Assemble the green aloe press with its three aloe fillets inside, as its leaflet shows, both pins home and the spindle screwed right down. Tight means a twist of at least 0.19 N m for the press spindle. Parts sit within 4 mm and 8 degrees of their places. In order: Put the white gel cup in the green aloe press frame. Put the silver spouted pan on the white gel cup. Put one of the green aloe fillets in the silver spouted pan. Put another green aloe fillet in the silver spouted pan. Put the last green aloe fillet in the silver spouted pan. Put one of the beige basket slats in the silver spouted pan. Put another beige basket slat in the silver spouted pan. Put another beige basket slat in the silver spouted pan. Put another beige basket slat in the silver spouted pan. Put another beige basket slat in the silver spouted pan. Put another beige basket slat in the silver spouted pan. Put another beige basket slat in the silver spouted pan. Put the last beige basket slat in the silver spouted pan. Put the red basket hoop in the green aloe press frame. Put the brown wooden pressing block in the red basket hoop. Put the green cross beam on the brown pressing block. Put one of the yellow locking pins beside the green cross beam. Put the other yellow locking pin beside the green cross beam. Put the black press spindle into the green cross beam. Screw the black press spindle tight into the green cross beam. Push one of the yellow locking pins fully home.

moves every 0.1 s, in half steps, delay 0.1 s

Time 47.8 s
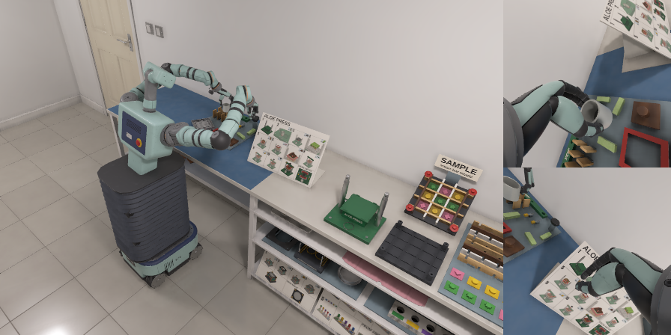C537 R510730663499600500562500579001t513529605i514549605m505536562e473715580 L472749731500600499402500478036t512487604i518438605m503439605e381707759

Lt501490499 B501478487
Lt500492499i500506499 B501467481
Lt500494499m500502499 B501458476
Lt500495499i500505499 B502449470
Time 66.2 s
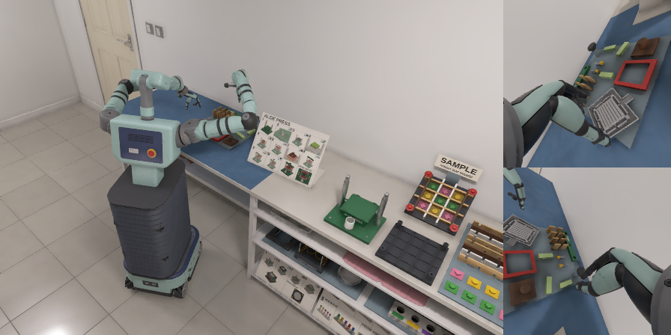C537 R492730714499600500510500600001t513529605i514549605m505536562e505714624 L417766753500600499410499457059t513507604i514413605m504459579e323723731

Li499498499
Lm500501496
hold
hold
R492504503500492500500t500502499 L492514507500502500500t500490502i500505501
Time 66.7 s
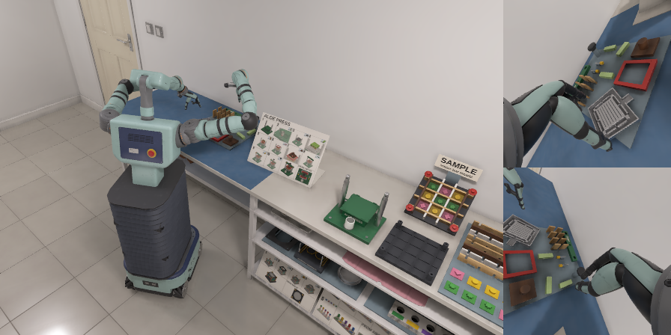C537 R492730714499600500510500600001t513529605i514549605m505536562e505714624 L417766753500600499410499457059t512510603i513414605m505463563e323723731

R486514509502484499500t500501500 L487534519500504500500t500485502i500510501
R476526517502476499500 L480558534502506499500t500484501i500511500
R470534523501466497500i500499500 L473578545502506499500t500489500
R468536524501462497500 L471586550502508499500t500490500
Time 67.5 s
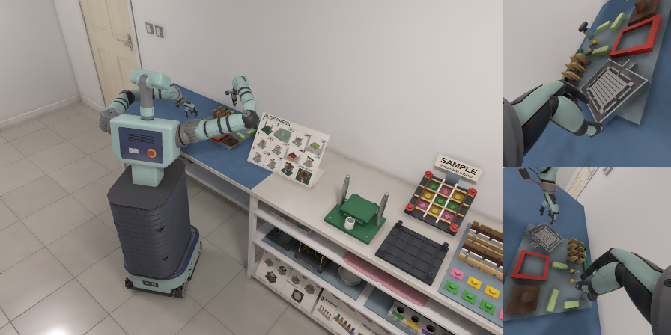C537 R483743722501600502470499595000t513530605i514548605m505536562e506715630 L410791768500600499406500465024t512484605i513431605m505464563e320743733

R468538524502462499500 Lt500490500i500513500
R469538525502462499500 Li500512500
R468538524504462499500 Li500506500
R470538523504462499500 Lt500497499i500504499
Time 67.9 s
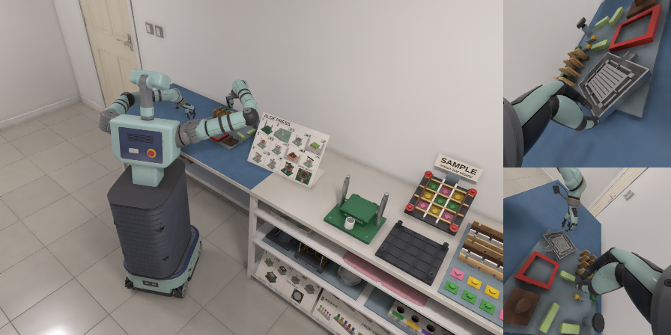C537 R477752728501600503444498583000t513530605i514548605m505536562e506716638 L409794770500600500406500466006t513473605i513447606m505464562e320745733

R470538523502462499500 Lt501487496i502513496m500500498
R468538524502462499500 Lt501497499i501504499m500500499
R468538524504462499500 Lt501491497i502509497m500500498
R468538524504464499500e490516558 Lt499504502i499496502m500500501
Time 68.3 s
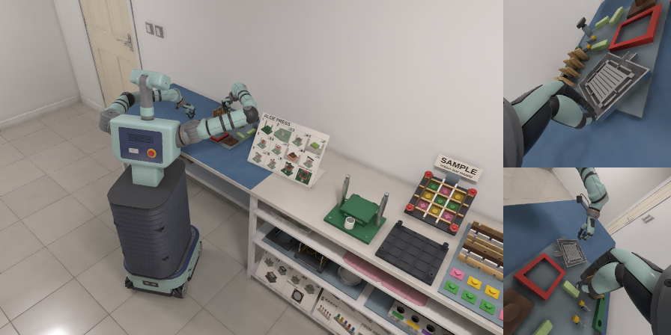C537 R471761734500600505422497563000t513530605i514548605m505536562e506718648 L409794770500600500406500466000t513466603i514456604m505464561e320745733

R468536524504464499500e487516561
R468536524503462497500e485522562 Li499496501
R470538523501462497500e481526563 Lt500502500
R470538525502464499500
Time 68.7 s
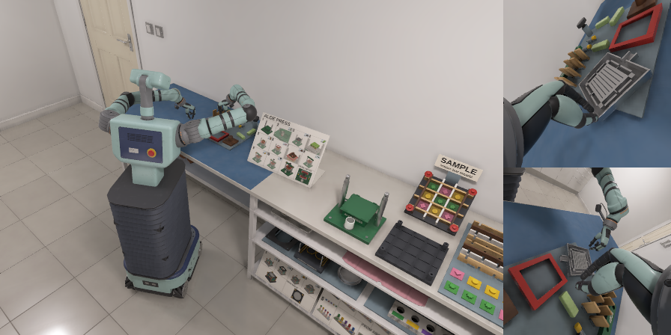C537 R464770740500600507407497538000t513530605i514548605m505536562e504722660 L409794770500600500406500466000t512469605i513452606m505464562e320745733

R469538525504464499500
R468538524503462497500
R469538521503462497500e470546561
R468538524503462497500e467558558
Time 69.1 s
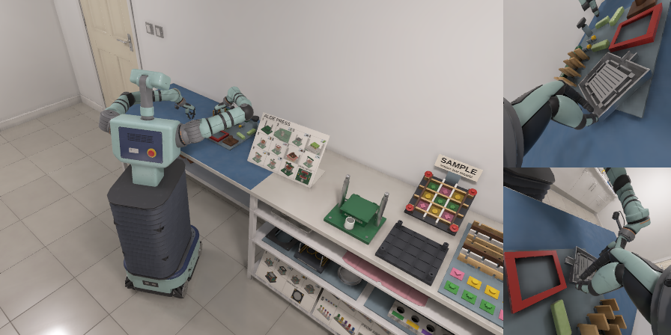C537 R458780746499600508400498510000t513530605i514548605m505536562e500729673 L409794770500600500406500466000t512470604i513452605m505463562e320745733

R470538523503464497500e461560560
R470538523502464499500e454556558
R470536523502464499500e449548555
R476528517503472497500e455538543
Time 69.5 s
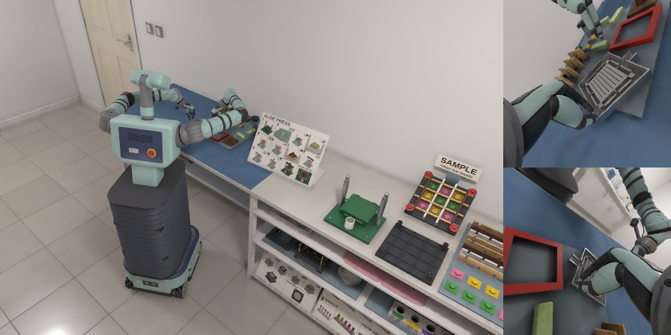C537 R452789752497600509402498481000t513530605i514548605m505536562e492741685 L409794770500600500406500466000t512470604i513452605m505463562e320745733

R482516510503482497500e467526528
R491506503502490499500
hold
hold
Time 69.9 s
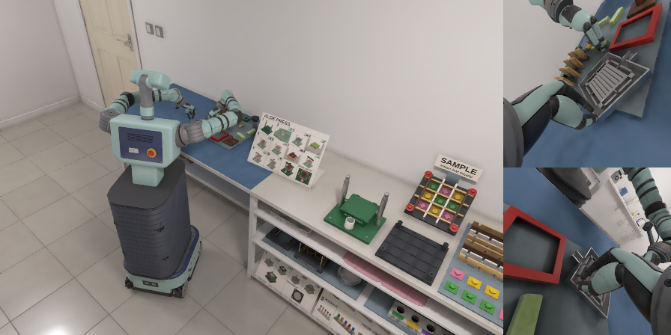C537 R448794755496599510406499465000t513530605i514548605m505536562e486746691 L409794770500600500406500466000t512470604i513452605m505463562e320745733

hold
hold
R497496499
R496496501
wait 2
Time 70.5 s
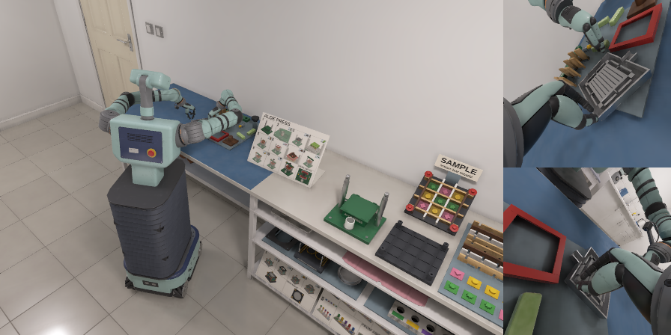C537 R448794756496599510406500465000t513530605i514548605m505536562e486746691 L409794770500600500406500466000t512470604i513452605m505463562e320745733

hold
R501508496 L497506499
R501518496499500498500 L497518499500498500500
R499524496 L499524498
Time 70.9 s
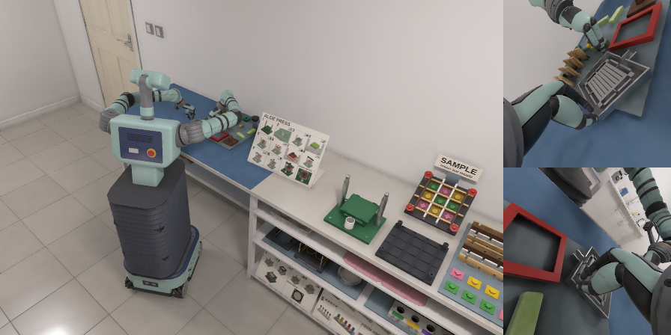C537 R448796756496599510406500465000t513530605i514548605m505536562e486747691 L409796770500600500406500466000t512470604i513452605m505463562e320745733

R497524499 L499526496
R499520498 L497520497
R499514496 L497512497
L499506496
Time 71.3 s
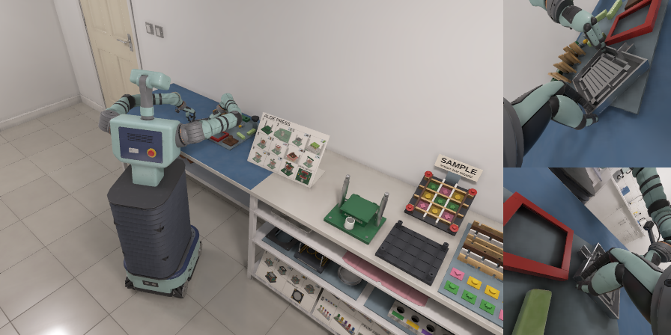C537 R448801756497600509406500465000t513530605i514548605m505536562e485750691 L409801770500600500406500465000t512470604i513452605m505463562e321748732

hold
Ri500501501 L497498499
hold
Rt500504500i500499501 Lt500497500i500501500
Rt500506500i500495500 Lt500495500i500504500
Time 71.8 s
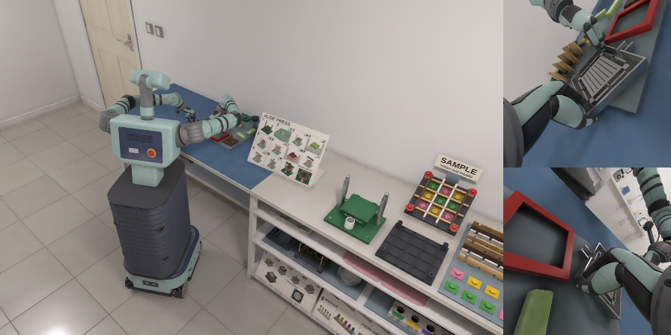C537 R448802756497599510406500465000t513530605i514548605m505536562e485750691 L409802770500600500406500465000t512470604i514452605m505463562e321749732

Rt500506500
Rt500507497i501493497 Lt500495500i500504500
Rt502520491i504481491m500500498 Lt501495498i501506498
Rt504530482i506471482m500500497 Lt502482492i503517492m500500498
